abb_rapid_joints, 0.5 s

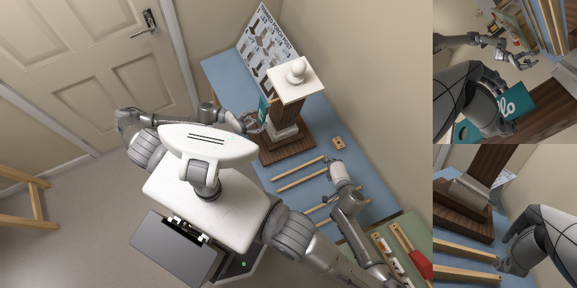R joints -6 67 -42 116 -15 -8 62, 464 -298 768, 31 21 -93, 76 54 37, 18, tips 15 27 134, 16 75 135, 7 47 80, -11 43 71. L joints 13 51 -57 118 -17 18 -36, 471 43 911, 78 -62 0, 62 78 -1, 53, tips 13 -15 134, 25 -84 135, 6 -85 135, -11 -46 60. Torso joints 719. Base. Camera -39 -141 1997, 27 25 -93, 51 -86 -8
T_ROB_R: MoveAbsJ [-6.0,67.1,-41.9,115.7,-14.5,-8.4,61.9], vmax, fine, tool0;
T_ROB_R: g_MoveTo 17.5;
T_ROB_R: Set_thumb [14.7,27.0,134.0];
T_ROB_R: Set_index [16.4,74.9,135.5];
T_ROB_R: Set_middle [7.0,46.6,79.6];
T_ROB_R: Set_ring [-11.1,43.5,71.0];
T_ROB_L: MoveAbsJ [13.2,51.1,-56.9,117.7,-17.4,17.9,-35.7], vmax, fine, tool0;
T_ROB_L: g_MoveTo 52.9;
T_ROB_L: Set_thumb [12.8,-15.5,134.1];
T_ROB_L: Set_index [25.5,-84.4,135.3];
T_ROB_L: Set_middle [6.4,-84.8,135.3];
T_ROB_L: Set_ring [-10.8,-46.3,60.0];
Set_torso [719.0];
Set_base [0.0,0.0,0.0];

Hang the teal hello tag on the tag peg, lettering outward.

T_ROB_R: g_MoveTo 17.4;
T_ROB_R: Set_thumb [15.1,27.6,134.1];
T_ROB_R: Set_index [16.3,74.5,135.4];
T_ROB_R: Set_middle [7.0,46.8,79.8];
T_ROB_R: Set_ring [-11.1,43.2,70.7];
T_ROB_L: MoveAbsJ [14.2,49.8,-56.9,116.3,-17.4,18.2,-36.0], vmax, fine, tool0;
T_ROB_L: g_MoveTo 38.4;
T_ROB_L: Set_thumb [13.8,-33.6,132.0];
T_ROB_L: Set_index [24.6,-75.2,134.2];
T_ROB_L: Set_middle [6.1,-75.9,133.3];
T_ROB_L: Set_ring [-10.8,-45.9,60.1];
